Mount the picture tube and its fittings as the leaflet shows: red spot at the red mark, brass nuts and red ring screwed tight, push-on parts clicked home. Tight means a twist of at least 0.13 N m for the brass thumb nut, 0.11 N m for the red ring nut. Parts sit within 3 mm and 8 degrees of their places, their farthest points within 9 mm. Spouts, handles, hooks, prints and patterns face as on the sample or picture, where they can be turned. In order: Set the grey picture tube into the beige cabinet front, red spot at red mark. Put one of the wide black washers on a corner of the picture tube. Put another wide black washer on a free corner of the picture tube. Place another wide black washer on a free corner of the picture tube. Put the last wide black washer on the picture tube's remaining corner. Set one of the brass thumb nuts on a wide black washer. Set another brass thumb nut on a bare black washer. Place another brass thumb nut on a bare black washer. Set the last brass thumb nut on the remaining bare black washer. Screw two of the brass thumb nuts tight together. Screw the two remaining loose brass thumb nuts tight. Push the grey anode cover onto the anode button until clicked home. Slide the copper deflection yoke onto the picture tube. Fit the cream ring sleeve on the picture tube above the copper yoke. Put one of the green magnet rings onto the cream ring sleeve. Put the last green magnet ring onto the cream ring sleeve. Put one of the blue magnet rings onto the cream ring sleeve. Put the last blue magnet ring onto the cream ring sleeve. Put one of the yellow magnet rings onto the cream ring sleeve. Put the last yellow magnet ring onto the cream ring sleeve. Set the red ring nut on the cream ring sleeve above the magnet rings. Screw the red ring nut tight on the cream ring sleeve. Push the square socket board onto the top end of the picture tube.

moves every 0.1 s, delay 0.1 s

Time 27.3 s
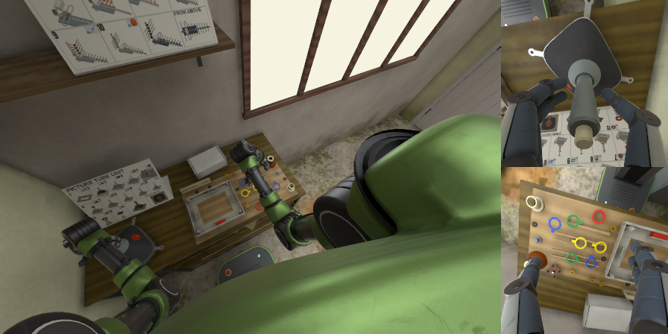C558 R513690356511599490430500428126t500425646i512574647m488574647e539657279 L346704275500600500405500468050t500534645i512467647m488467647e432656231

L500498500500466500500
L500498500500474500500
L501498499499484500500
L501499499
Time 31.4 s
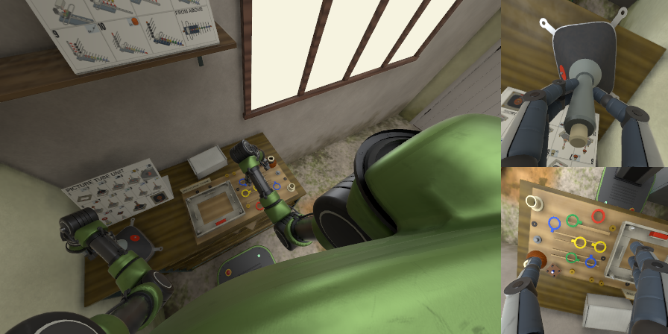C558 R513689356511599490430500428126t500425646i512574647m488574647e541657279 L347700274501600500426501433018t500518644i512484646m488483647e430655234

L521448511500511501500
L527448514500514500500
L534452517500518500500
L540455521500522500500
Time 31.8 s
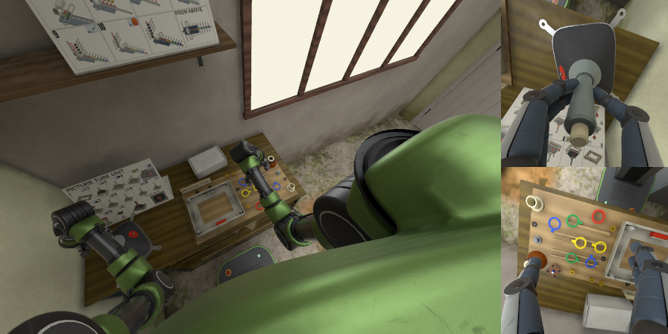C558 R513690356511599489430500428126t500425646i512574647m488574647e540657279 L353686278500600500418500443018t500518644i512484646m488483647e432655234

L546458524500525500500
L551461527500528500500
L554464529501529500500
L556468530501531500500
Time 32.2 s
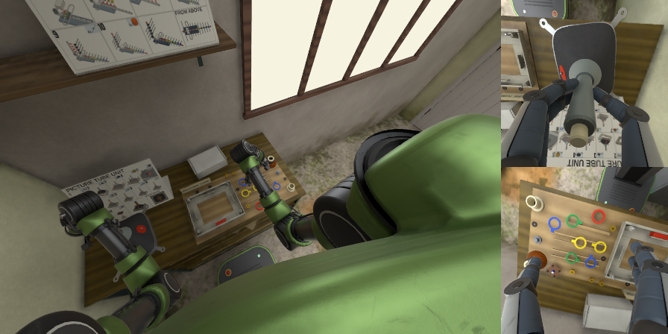C558 R513689356511599490430500428126t500425646i512574647m488574647e540657279 L367675286500600499405500468018t500518644i512484646m488483647e437656233

L556472530501531500500
L555476529500531500500
L555480529500531500500
L555483529501530500500
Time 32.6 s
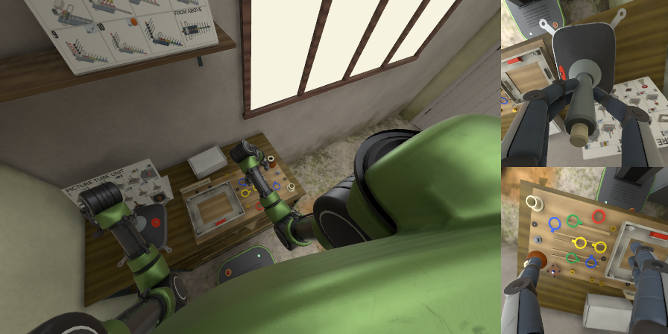C558 R513690356511599489430500428126t500425646i512574647m488574647e540657278 L382669294500600500400500497018t500518644i512484646m488483647e440657232

L555486529501531500500
L555489529501531500500
L555493529501531500500
L556496530501531500500
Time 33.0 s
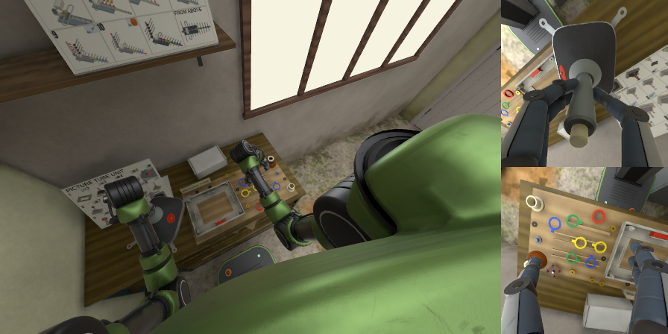C558 R513690356511599489430500428126t500425646i512574647m488574647e540657278 L399667304500600499405500531018t500518644i512484646m488483647e443657230

L556499530501530500500
L556501530501530500500
L556504530500531499500
L556506530500531499500
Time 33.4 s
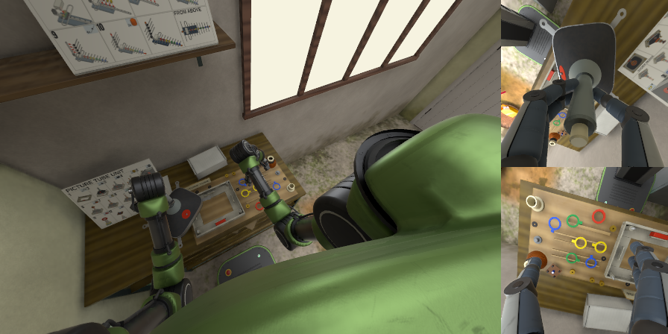C558 R513690356511599489430500428126t500425646i512574647m488574647e540657278 L418669315499600500423500564018t500518644i512484646m488483647e446657230

L554509529501530499500
L552512528501528500500
L548514526501526500500
L543515523501523500500
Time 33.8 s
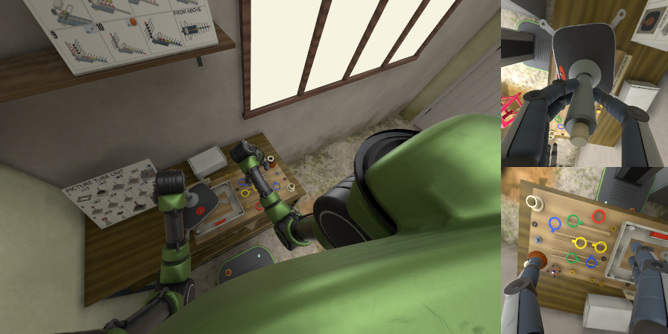C559 R513690356511599489430500428126t500425646i512574647m488574647e540657278 L433673323500600499445501584018t500518644i512484646m488483647e447657231

L535515519501519499500
L528514515501515499500
L521512510501511499500
L514509507501508500500
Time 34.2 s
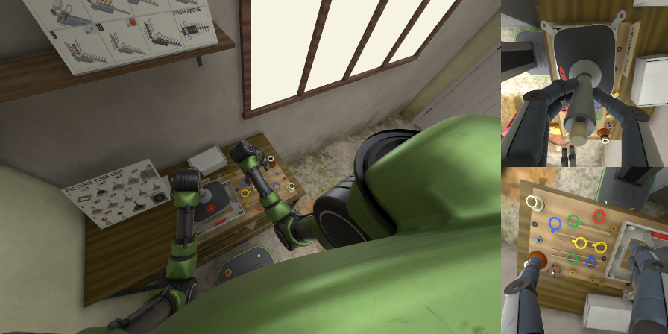C559 R513690356511599489430500428126t500425646i512574647m488574647e539657278 L446681330500600499468501595018t500518644i512484646m488483647e448657233

L508504503
L504501501
hold
L501495499
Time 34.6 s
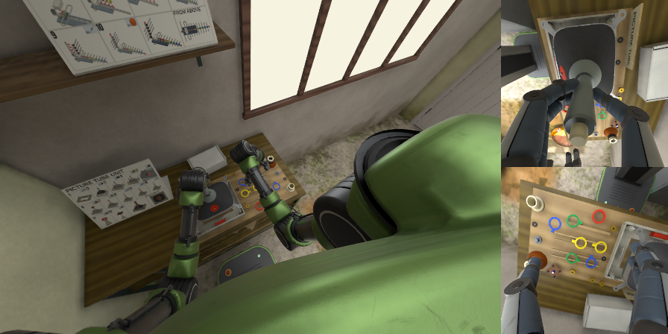C559 R513690356511599489430500428126t500425646i512574647m488574647e539657278 L449685332500600499473500596018t500518644i512484646m488483647e448657233

hold
hold
hold
hold
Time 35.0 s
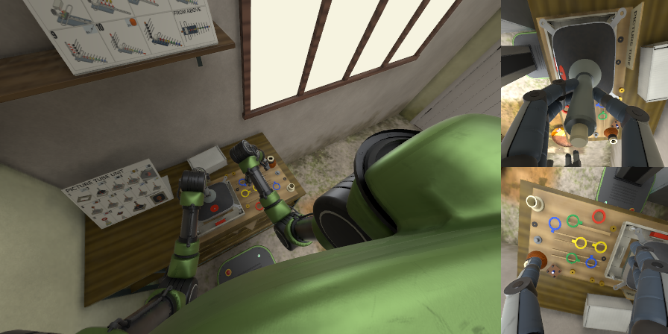C559 R513690356511599489430500428126t500425646i512574647m488574647e539657278 L449686332500600500473500596018t500518644i512484646m488483647e448657233

hold
hold
hold
L501493498
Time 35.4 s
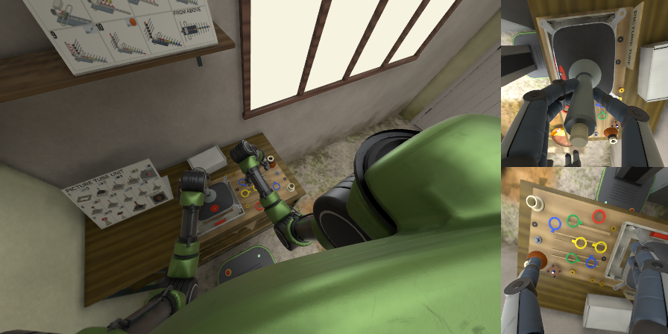C559 R513690356511599489430500428126t500425646i512574647m488574647e539657278 L449686332500600500473500596018t500518644i512484646m488483647e448657233

L501494498
L501495497
L501496496
L501498496
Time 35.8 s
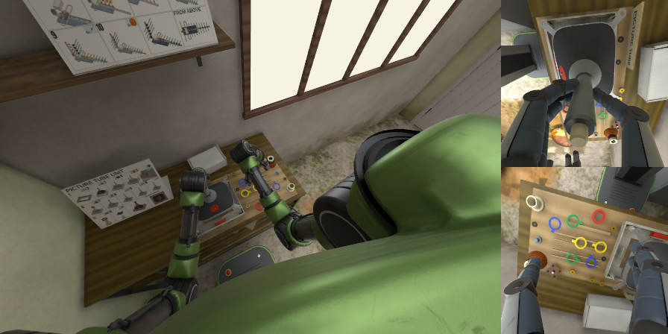C559 R513690356511599489430500428126t500425646i512574647m488574647e539657278 L449686332500600500473500596018t500518644i512484646m488483647e448657232

L501499495
L501500495501501500500
L501499496
L501498496
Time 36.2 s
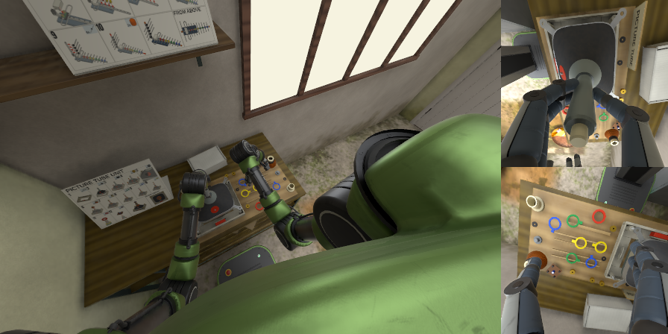C559 R513690356511599489430500428126t500425646i512574647m488574647e539657278 L449689331500600500473500596018t500518644i512484646m488483647e448657230

L500498496
hold
L500496497
hold
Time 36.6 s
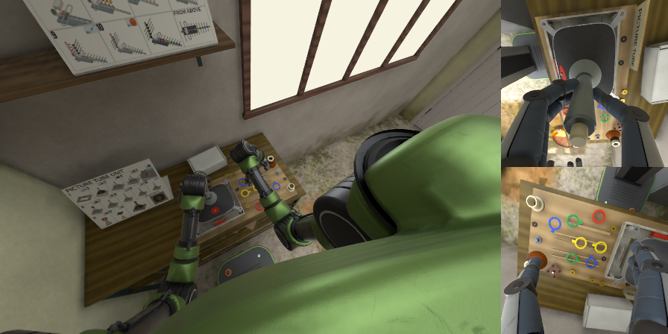C559 R513690356511599489430500428126t500425646i512574647m488574647e539657278 L449690330500600500474500597018t500518644i512484646m488483647e448657229

hold
hold
hold
hold
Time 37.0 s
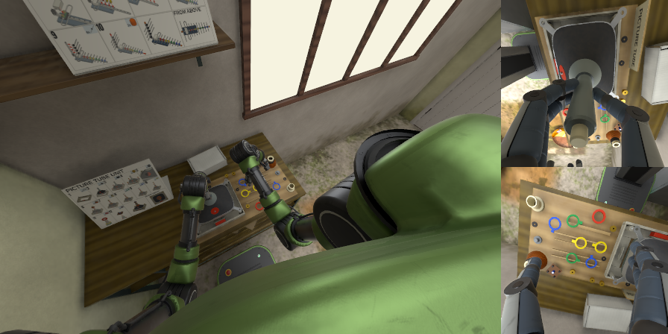C559 R513690356511599489430500428126t500425646i512574647m488574647e539657278 L449691330500600500474500597018t500518644i512484646m488483647e448657229

hold
L501492498
hold
L501493497
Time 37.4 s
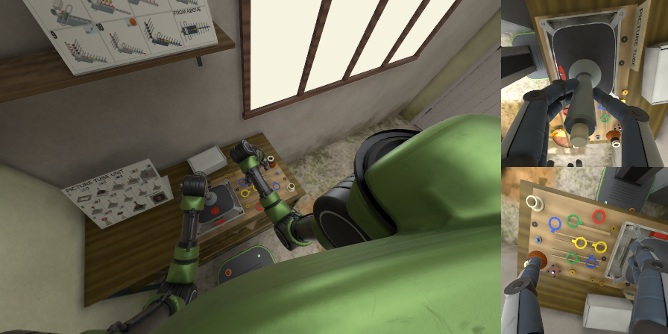C559 R513690356511599489430500428126t500425646i512574647m488574647e539657278 L449691330500600500474500597018t500518644i512484646m488483647e448657229

hold
hold
hold
hold
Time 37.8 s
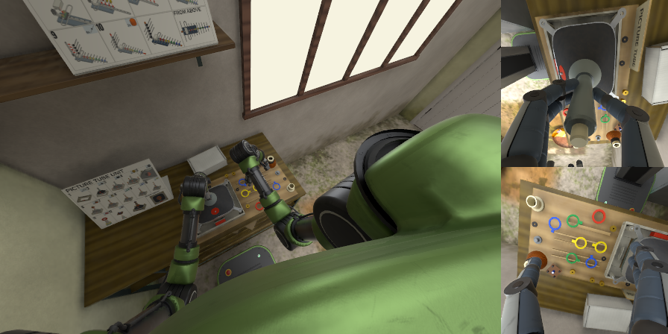C559 R513690356511599489430500428126t500425646i512574647m488574647e539657278 L449691330500600500474500597018t500518644i512484646m488483647e448657229

L500492499
hold
hold
hold
L501492498
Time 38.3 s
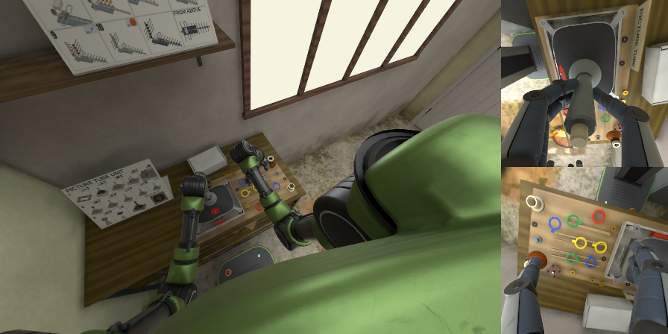C559 R513690356511599489430500428126t500425646i512574647m488574647e539657278 L449691330500600500474500597018t500518644i512484646m488483647e448657229

hold
L501493498
hold
L501494498
L501494498
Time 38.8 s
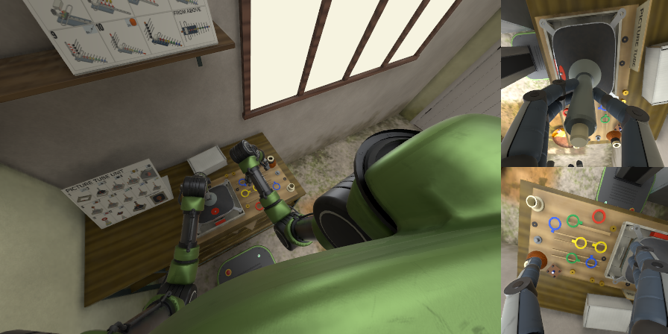C559 R513690356511599489430500428126t500425646i512574647m488574647e539657278 L449691330500600500474500597018t500518644i512484646m488483647e448657228

L501495498
L501495499
L501495499
L501496499
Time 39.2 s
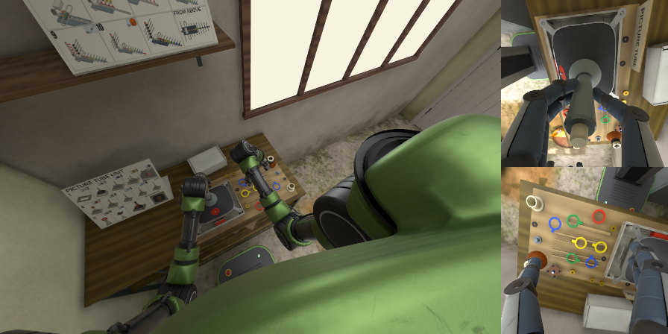C559 R513690356511599489430500428126t500425646i512574647m488574647e539657278 L449692330500600500474500597018t500518644i512484646m488483647e448657228

L501496499
L501497498
L501497498
L501496498
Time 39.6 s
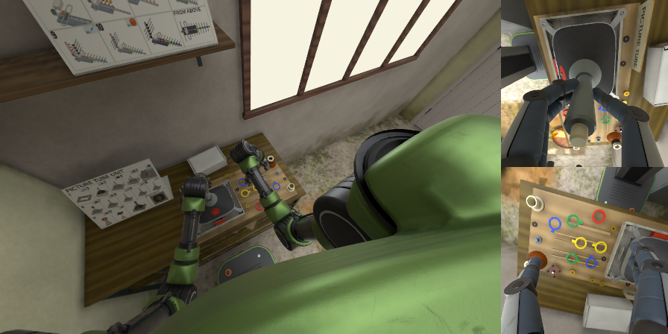C559 R513690356511599489430500428126t500425646i512574647m488574647e539657278 L449694329500600500474500597018t500518644i512484646m488483647e448657228

L500496498
hold
L500494499
L501494499
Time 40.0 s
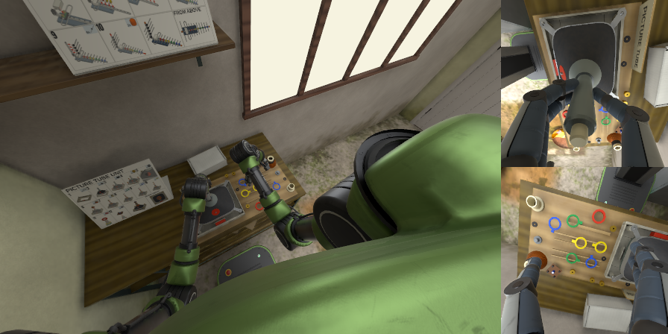C559 R513690356511599489430500428126t500425646i512574647m488574647e539657278 L449695329500600500474500597018t500518644i512484646m488483647e448657228

hold
hold
hold
hold
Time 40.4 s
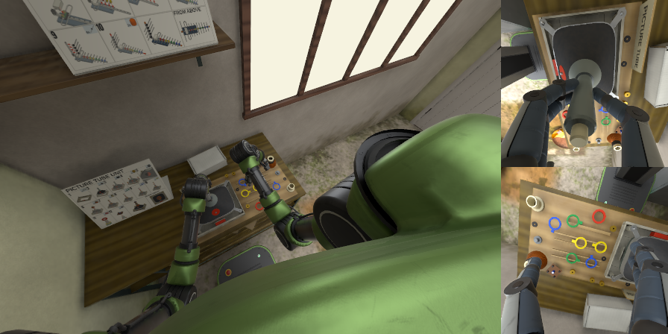C559 R513690356511599489430500428126t500425646i512574647m488574647e539657278 L449695330500600500474500597018t500518644i512484646m488483647e448657228

hold
Rt500508500i500492500m500492500 L500493499
Rt500512500i500488500m500488500 L499494500
Rt500511500i500489500m500489500 L499496501
Rt500510499i500490499m500490499 L499497502
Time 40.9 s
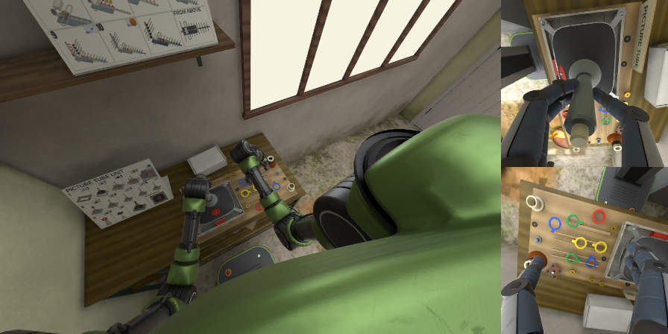C559 R513690356511599489430500428117t500432646i512566647m488566647e539657278 L449696330500600500474500597018t500518644i512484646m488483647e448657228

Rt500511500i500489500m500489500 L499497502
Rt500511500i500489500m500489500 L499497501
Rt500512500i500488500m500488500 L499496500
Rt500511497i500489496m500489496 L500496500
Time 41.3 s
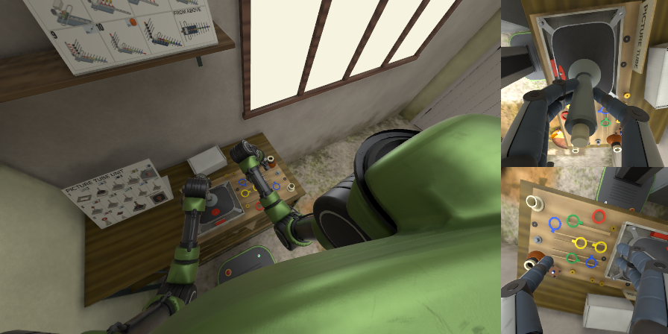C559 R513690356511599489430500428090t500446646i512553647m488553647e539657278 L449697331500600500474500597018t500518644i512484646m488483647e448657228

Rt500511493i500489492m500489492
Rt500513486i500487485m500487485 L500493499
Rt500512487i500488488m500488488
Rt500511491i500489492m500489492
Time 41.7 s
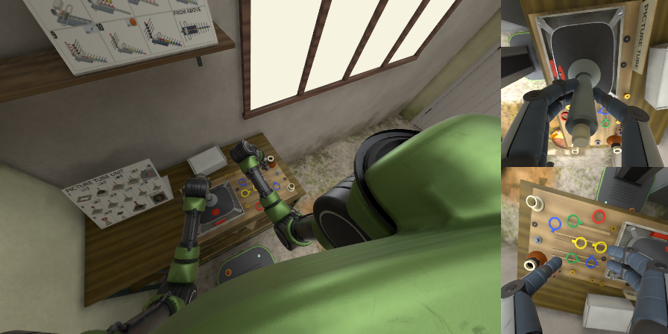C559 R513690356511599489430500428054t500463636i512534636m488534636e539657278 L449698331500600500474500597018t500518644i512484646m488483647e448657229

Rt500510496i500490497m500490497
Rt500509499i500490499m500490499
Ri500495500m500495500
Rt500506500i500495500m500495500
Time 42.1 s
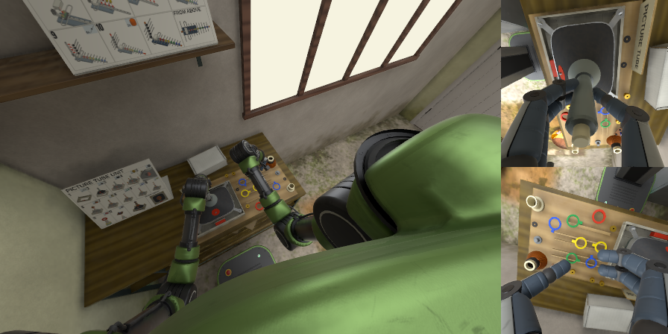C559 R513690356511599489430500428030t500475630i512522631m488522631e539657278 L449698331500600500474500597018t500518644i512484646m488483647e447657229

R500498497t500501500i500499500m500499500
Rt500505497i500496498m500496498
Rt500503500i500497500m500497500
Rt500505498i500497499m500497499
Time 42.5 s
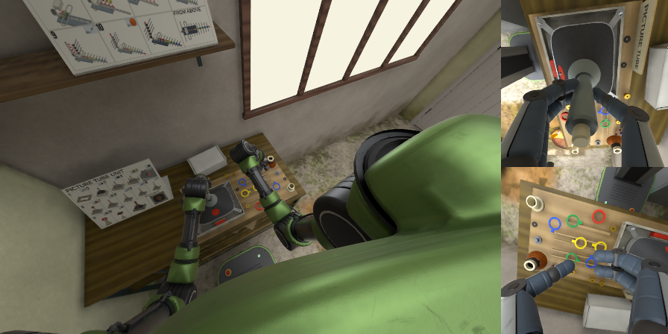C559 R513690356511599489430500428024t500479629i512520630m488520630e539657278 L449698331500600500474500597018t500518644i512484646m488483647e448657228

Rt500508496i500494498m500494498
Rt500499501i500500501m500500501
Rt500497502
L501499499t500484494i500513495m500514495
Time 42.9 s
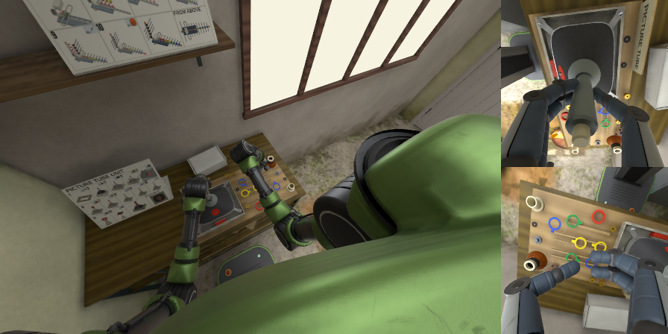C559 R513689356511599489430500428014t500484628i512516630m488516630e539657278 L449698331500600500474500597018t500518644i512484646m488483647e448657229

Ri500501500m500501500 Lt500499500i500501500m500501500
Lt500501500i500498500m500498500
L501498498500500500500t500502499i500497500m500497500
Lt500502499i500497499m500497499
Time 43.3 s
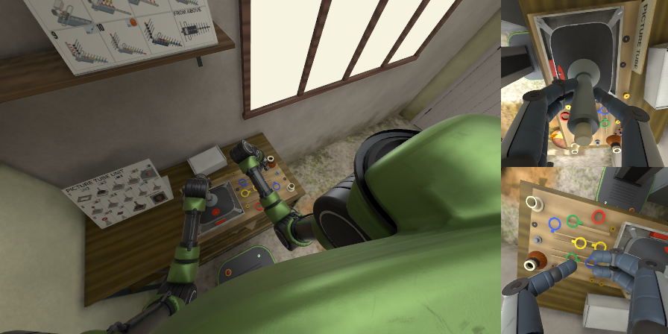C558 R513690356511599490430500428019t500481629i512517630m488517630e539657279 L448698332500600501474499597023t500521645i512482647m488481647e447657229

Lt500508500i500490500m500491500
Lt500515501i500486500m500487500
Lt500511501
hold
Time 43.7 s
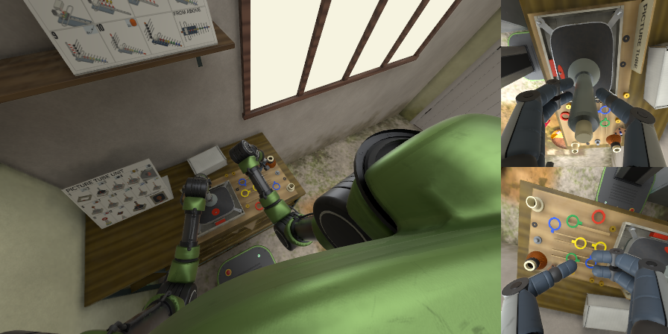C558 R512690356511599489430500428019t500481629i512517630m488517630e539657279 L448698332500600500474500597044t500531645i512471647m488471647e447657229

Li500498500
L500500498
hold
hold
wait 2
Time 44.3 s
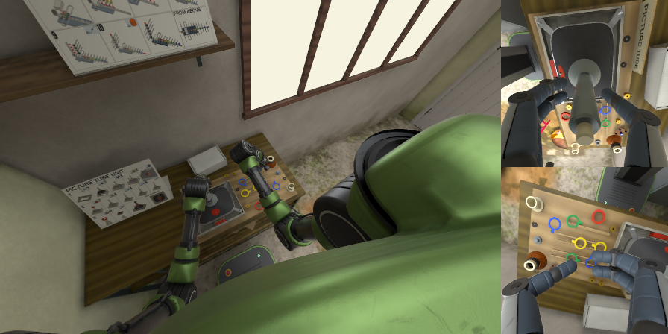C558 R512689356511599489430500428019t500481629i512517630m488517630e539657279 L448698332500600500474500597050t500534645i512467647m488467647e447657229

L499499499
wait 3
R506505502501499500500 L494496498
R514512506501497501500 L487492495
R526524511501494502500 L478487492
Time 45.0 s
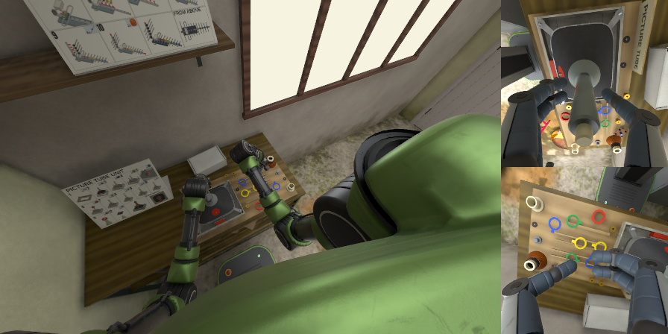C558 R513690356511599490430500428019t500481629i512517630m488517630e539657279 L448698332500600500474500597050t500534645i512467647m488467647e447657229

R535533516502491503500 L472484490
R543540519503490503500 L469481489501498500500
R547544521503488503500 L470481489501494500500
R550546522504488504500 L479480489500484500500
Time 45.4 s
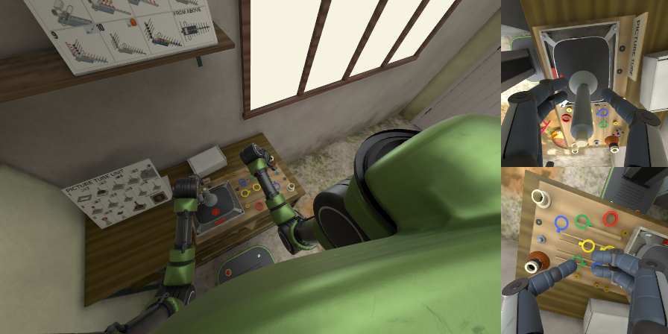C558 R522699361509599492436500423019t500481629i512517630m488517630e543657275 L440693329500600500473500596050t500534645i512467647m488467647e446657228

R551547523504487504500 L489481490499475500500
R551548523504487504500 L496484491499472500500
R551548524503486504500 L500487493500474500500
R552547524503486504500 L501492495500483500500
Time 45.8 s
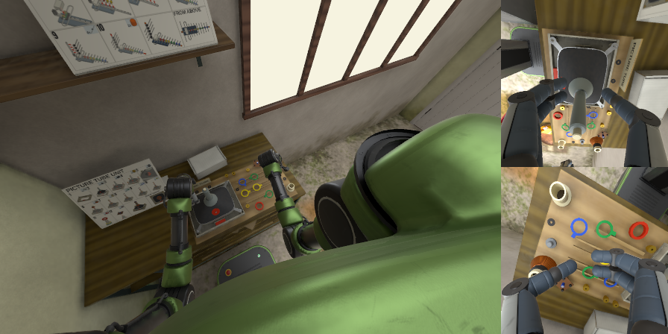C558 R538714369506600496448499415019t500481629i512517630m488517630e545657272 L434688326500600500453500589050t500534645i512467647m488467647e446657228

R551547523503486504500
R545548520503487503500 L500497499
R537547516503489503500 L500498499500499500500
R524540511
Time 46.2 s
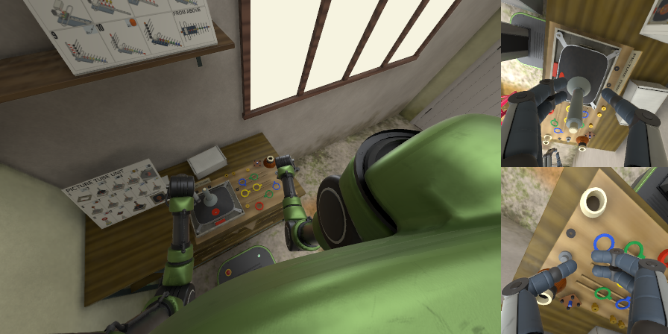C558 R555732377501600498463499407019t500481629i512517630m488517630e547657278 L434686325500600500441500581050t500534645i512467647m488467647e446657229

R513530506502496501500
R505518502
R502509499
R501503499
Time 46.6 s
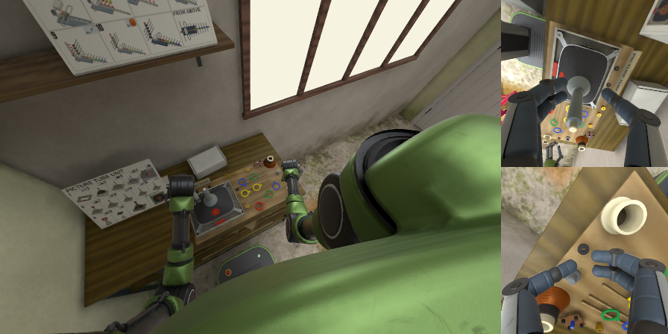C558 R560741379500600500467500406019t500481629i512517630m488517630e547657281 L434686325500600500441500580050t500534645i512467647m488467647e446657229

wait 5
R499499499
hold
hold
hold
